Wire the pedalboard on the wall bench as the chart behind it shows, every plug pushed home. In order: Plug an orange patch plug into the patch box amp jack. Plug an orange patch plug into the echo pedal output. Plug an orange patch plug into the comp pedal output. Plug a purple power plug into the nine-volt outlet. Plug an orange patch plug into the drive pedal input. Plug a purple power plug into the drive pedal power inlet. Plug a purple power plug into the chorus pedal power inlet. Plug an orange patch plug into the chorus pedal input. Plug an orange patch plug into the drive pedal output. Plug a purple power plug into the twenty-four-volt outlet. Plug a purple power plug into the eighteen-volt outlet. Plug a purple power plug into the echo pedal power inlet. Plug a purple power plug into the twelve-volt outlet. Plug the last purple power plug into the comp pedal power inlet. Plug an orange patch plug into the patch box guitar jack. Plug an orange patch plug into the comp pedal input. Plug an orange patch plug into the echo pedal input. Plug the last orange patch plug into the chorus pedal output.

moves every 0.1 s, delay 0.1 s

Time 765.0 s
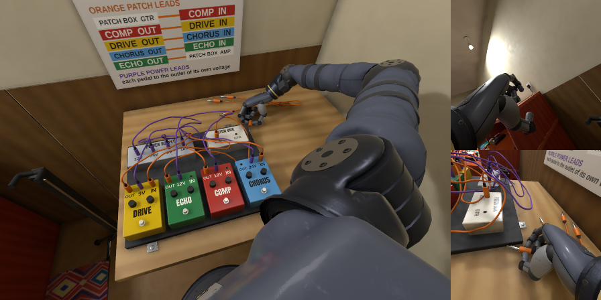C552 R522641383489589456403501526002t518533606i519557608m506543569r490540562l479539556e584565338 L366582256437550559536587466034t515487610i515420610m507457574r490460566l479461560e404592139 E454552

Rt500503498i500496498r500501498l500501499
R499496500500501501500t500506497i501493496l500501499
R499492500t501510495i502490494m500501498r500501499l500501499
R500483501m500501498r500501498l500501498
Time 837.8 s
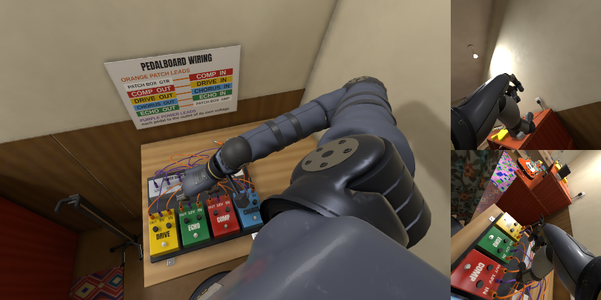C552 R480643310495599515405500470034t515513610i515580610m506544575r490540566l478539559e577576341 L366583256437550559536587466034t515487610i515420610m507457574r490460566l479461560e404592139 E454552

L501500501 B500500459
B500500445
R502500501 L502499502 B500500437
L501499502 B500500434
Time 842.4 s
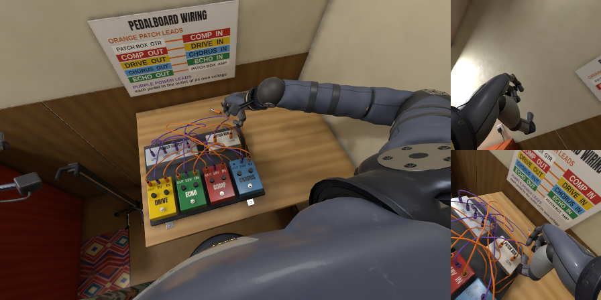C561 R504643355488599493443499582013t517527606i518567608m506544574r490540566l479539560e600585314 L385579304462550578522586455034t515487610i515420610m507457574r490460566l479461560e378588180 E475561

R496501527498517505500
R496502527498517505500
R496502527499517505500
R497502527499517505500
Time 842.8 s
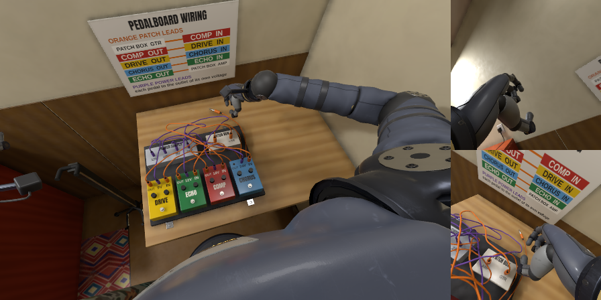C561 R502643367479598493466500594013t517527606i518567608m506544574r490540566l479539560e595588316 L385579304462550578522586455034t515487610i515420610m507457574r490460566l479461560e379588180 E475561

R497501527499517505500
R496502527500517505500
R496502527500517505500
R496502526501517505500
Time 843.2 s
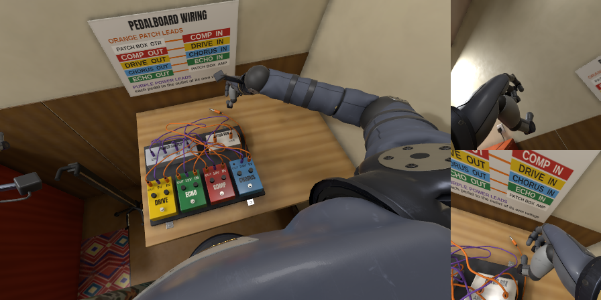C561 R500644379470595498491500600013t517527606i518567608m506544574r490540566l479539560e588593318 L385579304462550578522586455034t515487610i515420610m507457574r490460566l479461560e378588180 E475561

R496503526501517505500
R496510524501517505500
R497518523501517505500
R498532517501515505500e478516498
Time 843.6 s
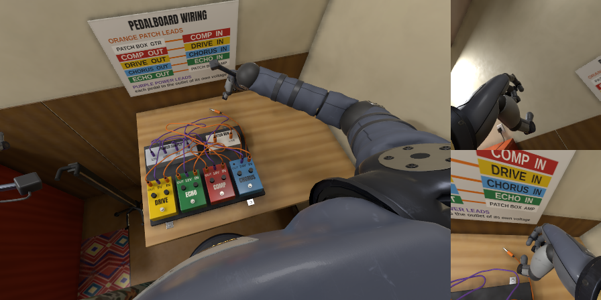C561 R498646391463593507517500599013t517527606i518567608m506544574r490540566l479539560e579599319 L385579304462550578522586455034t515487610i515420610m507457574r490460566l479461560e379588180 E475561

R498543512501513504500e478518494
R499550506502511503500e478521490
R500550501502509503500e480520489
R500541498501506502500
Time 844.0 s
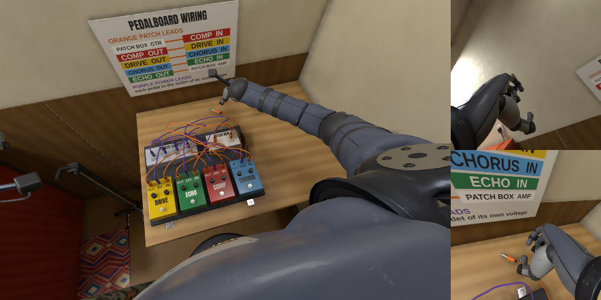C561 R497666397459590516538500593013t517527606i518567608m506544574r490540566l479539560e568609315 L385579304462550578522586455034t515487610i515420610m507457574r490460566l479461560e379588180 E475561

R500529498501504501500
R500515499
hold
R500500500
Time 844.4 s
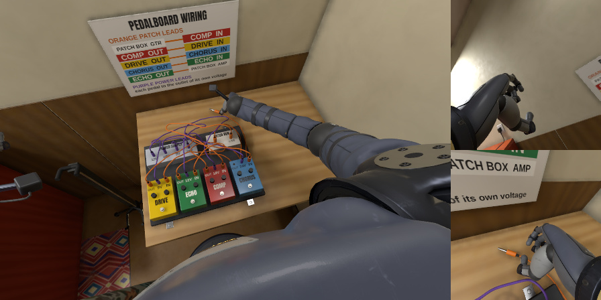C561 R497677397459589519542500591013t517527606i518567608m506544574r490540566l479539560e564612313 L385579304463550578522586455034t515487610i515420610m507457574r490460566l479461560e379588180 E475561

hold
R499502501
R490513506500501500500
R482524510500502500500
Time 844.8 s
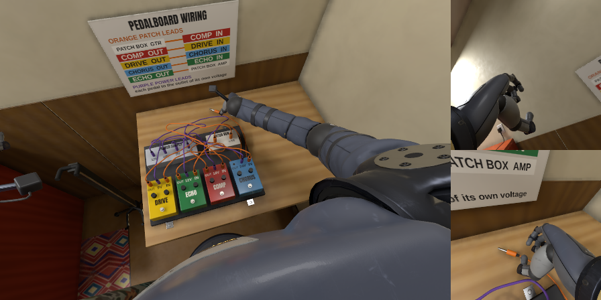C561 R496678398459589520542500591013t517527606i518567608m506544574r490540566l479539560e563612313 L385579304462550578522587455034t515487610i515420610m507457574r490460566l479461560e378588180 E475561

R483526508
R490521505
R495515502
R497509501
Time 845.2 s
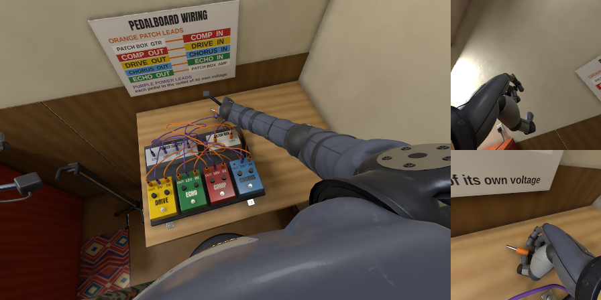C561 R490689400459589520544500590013t517527606i518567608m506544574r490540566l479539560e548614314 L385579304463550578522586455034t515487610i515420610m507457574r490460566l479461560e379588180 E475561

R499506501
R500504501
R499502500
hold
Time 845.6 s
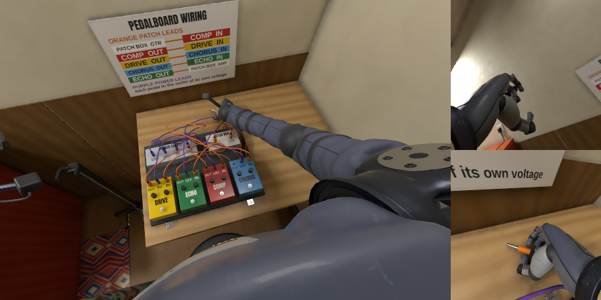C561 R489690401459589520544500590013t517527606i518566608m506544574r490540566l479539560e546613314 L385579304462550578522587455034t515487610i515420610m507457574r490460566l479461560e379588180 E475561

hold
hold
Rt500505500i500495500
hold
Ri500495500
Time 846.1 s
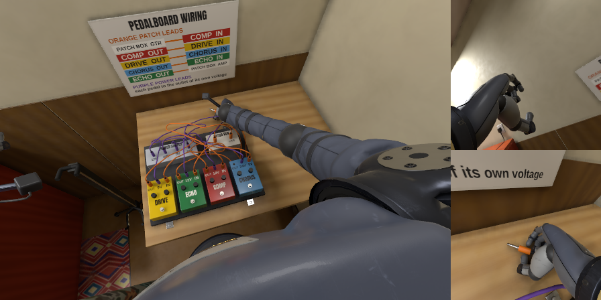C561 R489690401459589520544500590009t518530606i518563608m506544574r490540566l479539560e546613314 L385579304463550578522587455034t515487610i515420610m507457574r490460566l479461560e379588180 E475561

Ri501495500
Rt500501500i501495500
Rt500502500i501495500
Rt500503500i500498500
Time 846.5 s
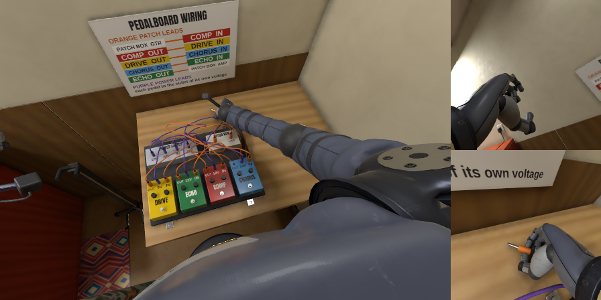C561 R489690401459589520544500590004t518532606i519559608m506544574r490540566l479539560e546613314 L385579304463550578522587455034t515487610i515420610m507457574r490460566l479461560e379588180 E475561

Rt500501499i500498499r500500499
Rt500504498i500495498m500500497r500500497l500500497
Rt500504498l501500497
Ri501495498m500500497r500500497
